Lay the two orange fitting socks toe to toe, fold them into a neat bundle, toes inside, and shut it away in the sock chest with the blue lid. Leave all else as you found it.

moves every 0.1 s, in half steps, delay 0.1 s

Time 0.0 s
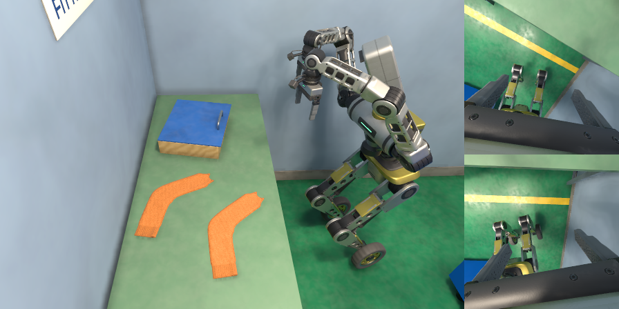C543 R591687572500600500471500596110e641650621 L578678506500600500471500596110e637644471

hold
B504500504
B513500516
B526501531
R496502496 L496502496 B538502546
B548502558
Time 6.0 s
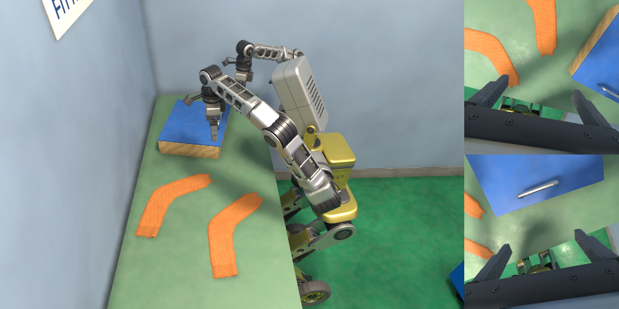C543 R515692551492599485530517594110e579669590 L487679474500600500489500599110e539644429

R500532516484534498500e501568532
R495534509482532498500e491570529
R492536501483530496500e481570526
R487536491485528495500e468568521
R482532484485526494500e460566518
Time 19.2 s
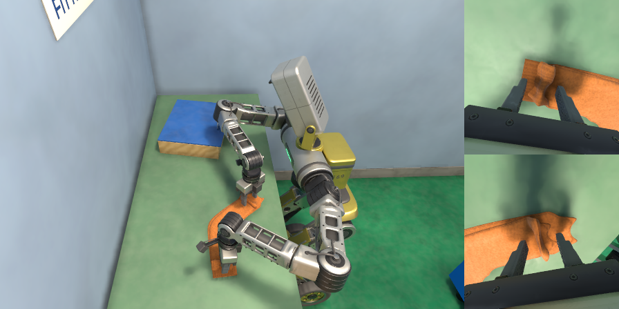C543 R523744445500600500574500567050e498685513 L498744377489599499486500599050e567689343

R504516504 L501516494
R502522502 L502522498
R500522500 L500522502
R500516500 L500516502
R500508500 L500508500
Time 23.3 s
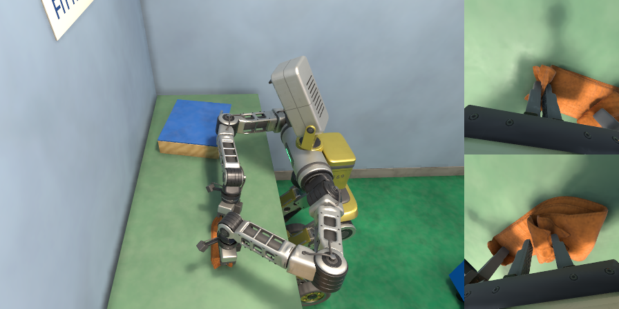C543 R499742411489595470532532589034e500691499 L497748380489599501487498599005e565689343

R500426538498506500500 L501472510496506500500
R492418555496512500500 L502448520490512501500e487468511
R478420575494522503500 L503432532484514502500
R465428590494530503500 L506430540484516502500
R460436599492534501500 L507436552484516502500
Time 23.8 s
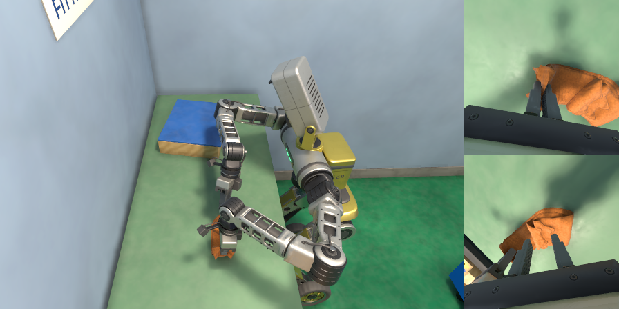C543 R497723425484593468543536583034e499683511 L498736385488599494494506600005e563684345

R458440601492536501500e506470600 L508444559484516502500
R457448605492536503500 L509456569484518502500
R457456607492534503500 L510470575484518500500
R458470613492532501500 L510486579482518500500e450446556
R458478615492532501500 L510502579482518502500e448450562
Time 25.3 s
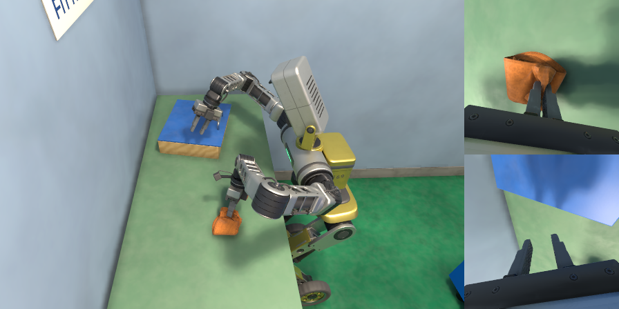C543 R467707508455586475584550520034e522688580 L503742425476590464531542585005e529664380

hold
hold
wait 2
L500498500
L498498500
hold
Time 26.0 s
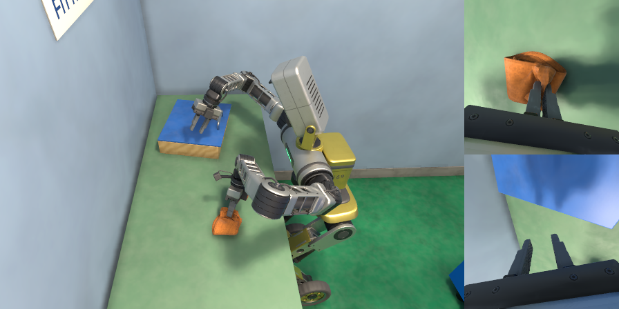C543 R467707508455586476584550519034e522688581 L503742425476590464531542585005e529664380

hold
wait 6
L500494498500500500540
L497488494500500500540
L495480486506500499540
L494478481512500497535
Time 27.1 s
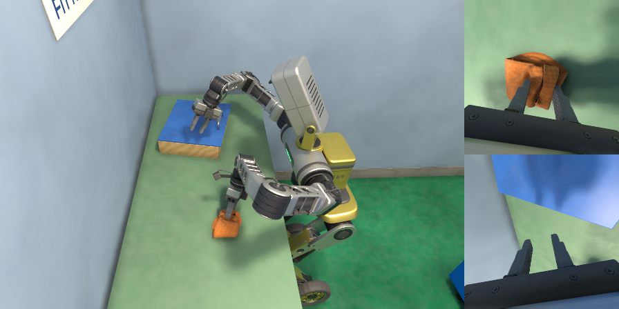C543 R467707508455586476584550519034e522688581 L502740424476590465531542585060e531663377

L494488477519500492500
L492502481527500489500
L497512494527500489500
L503516512523500492500
L511516531e492504505
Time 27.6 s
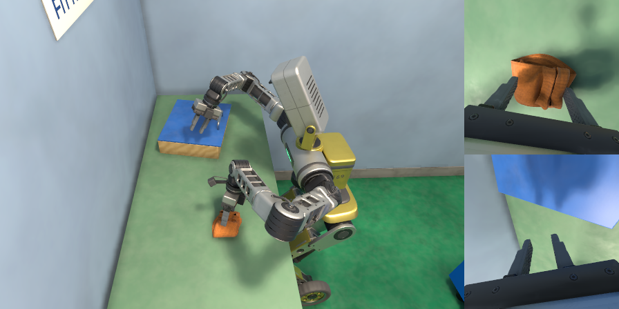C543 R467707508455586476584550519034e522688581 L501739420482597482533523591080e538669365

L517516544e477490529
L522514556500500500500e468484544
L523512562e465486550
Re504494502 L523510562e465486554
L523506564
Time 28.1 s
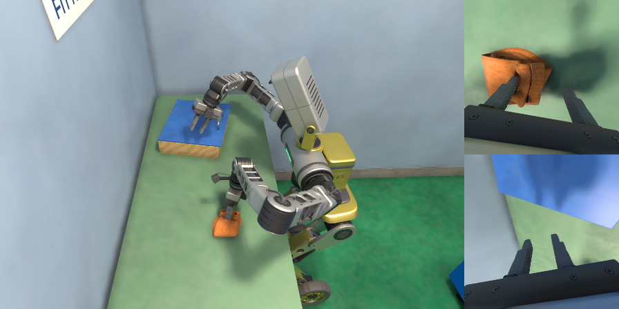C543 R467707508455586476584550519034e522688581 L506743434484598487534518592080e530667376

L522492560504500498500
L519474550508500497500
L511446529512500497500
L503430508515496494500
L492438485515468494500e534486464
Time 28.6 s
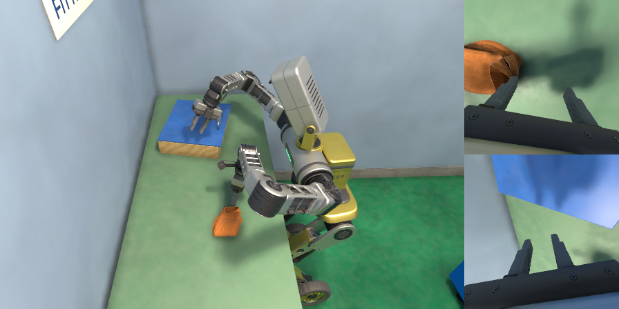C543 R467707508455586476584550519034e523687581 L510736446486599493534511593080e530664379

L487460469512438495500e533484470
L484476459508420495500e530488475
L483482454506414495500e528494475
L481484452506412495500e528496475
L479484454506414497500e528496477
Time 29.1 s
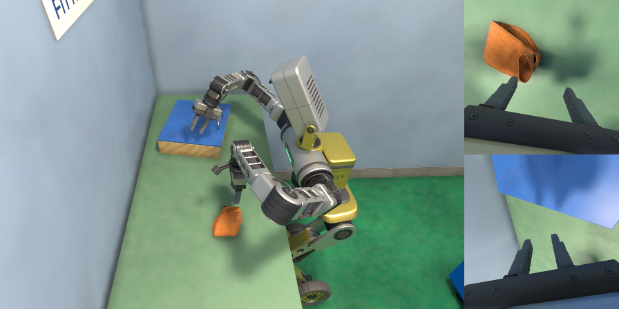C543 R467707508455586476584550519034e523687581 L507726436493600496473502596080e538661372

L479484454506414497500e528496477
L481482454506414495500e528496479
L481482452506414495500e528496479
L481484456506420495500e524498481
L487490473504448498500
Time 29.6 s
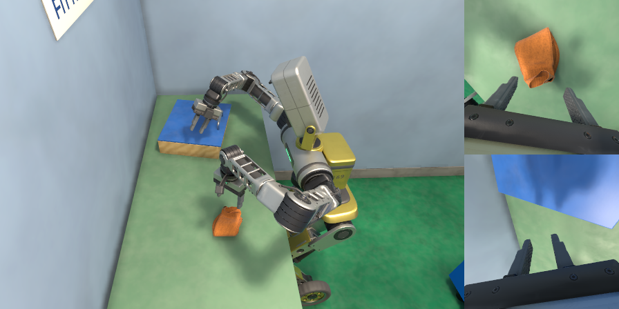C543 R467707508455586476584550519034e523687581 L501722424499600499412500548080e545660366

hold
L500500500
hold
hold
hold
L501526488488498503460
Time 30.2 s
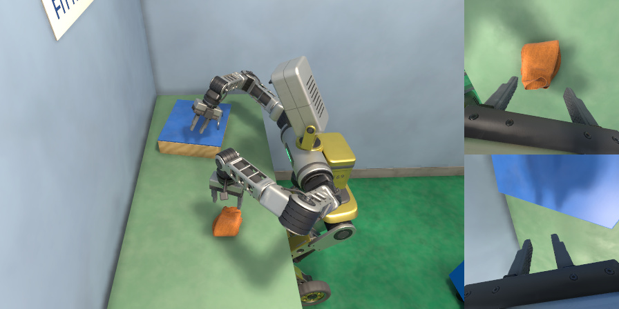C543 R467707508455586476584550519034e523687581 L501721422500600500406500534080e546660366

L501552474477494508460
L503566470473492509460
L503564476473492509476e480490524
L507558493477496508500e474488535
L507548511483500506500e470490541
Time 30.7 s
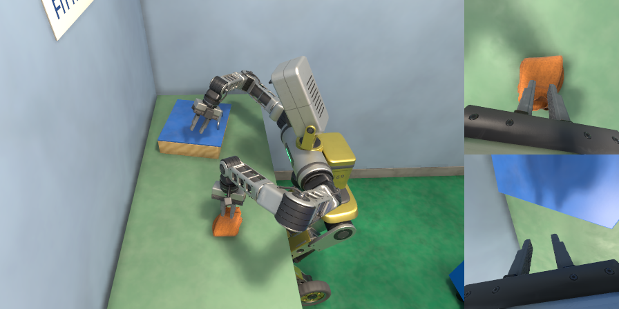C543 R467707508455586476584550519034e523687581 L501735416494598479404500529020e541659371

L511534525488500503500e470494541
L512522533e474492539
L514514541498500502500e478492537
L517510543
L517508543
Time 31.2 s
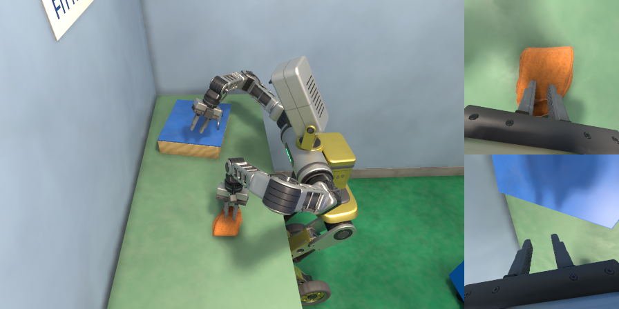C543 R467707508455586476584550519034e523687581 L504742424491596472404500529020e534657381

L517508543
L515508543
L514504541
L511482531506500497500
L508458517512500495500
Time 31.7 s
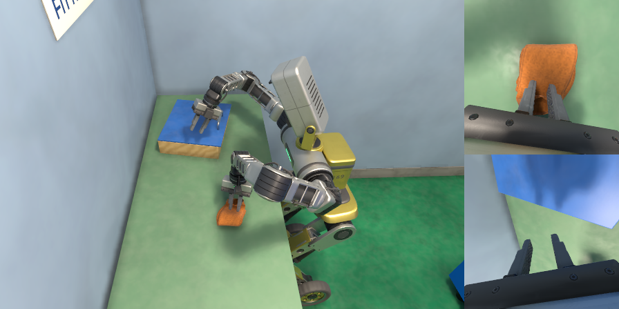C543 R467707508455586476584550519034e523687581 L508744435491596472404500530020e531656389

L497444492517498494500
L487442469521494494500
L479446450523492494500e551516414
L475454438523492494500e552524418
L473462438522492496500
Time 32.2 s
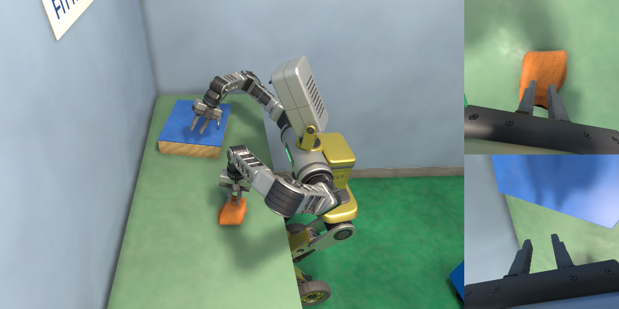C543 R467707508455586476584550519034e523687581 L506729429497599490403500526020e542659370

L478470448518492496500
L487482469
L495494490502498498500
L500500500
hold
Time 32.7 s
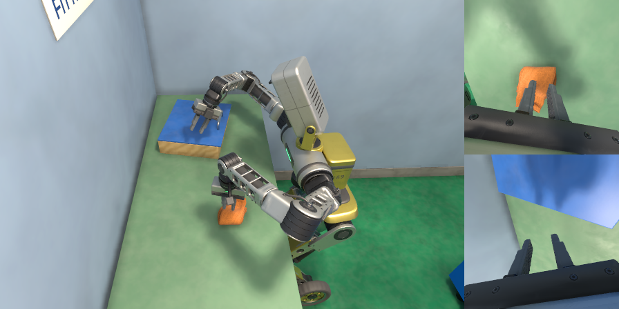C543 R467707508455586476584550519034e523687581 L502724420500600500402500521020e546663363

hold
hold
L506510517500498500540
L514520533500496500540
L519530546500496500540
L519536548500496500540
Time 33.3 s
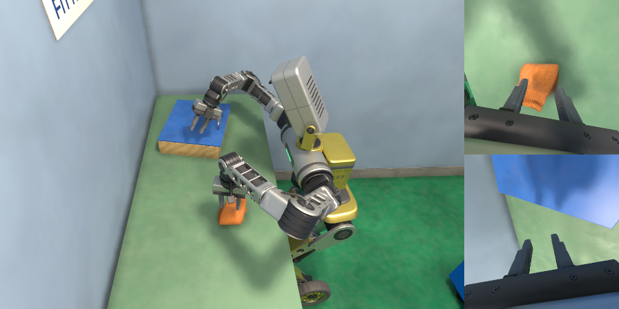C543 R467707508455586476584550519034e523687581 L504727424500600500402500519060e543662366

L516548541500496500540e475494527
L511558527500496500514e474502521
L505562514e475512513
L502562504e477518506
L500554500e482516504
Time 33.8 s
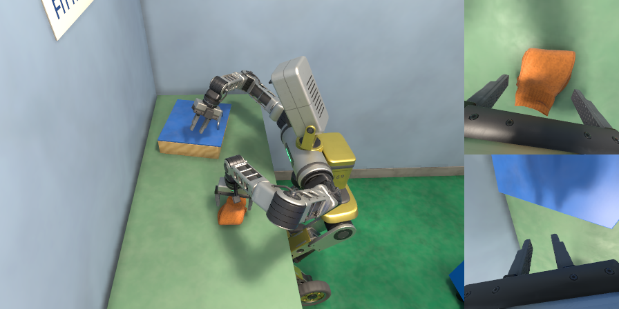C543 R467707508455586476584550519034e523687581 L507739432500600500401500517110e538662371

L500540500
L500522500
hold
hold
hold
